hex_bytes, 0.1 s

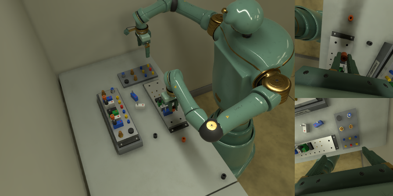R -69 888 1148, 0 100 0, -39 0 92, 110. L 78 988 789, 1 100 0, -92 1 -39, 20. Camera 1920, -4 75 66, 100 5 0

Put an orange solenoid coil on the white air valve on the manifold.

80180080080080080000073C824811800800800FFA
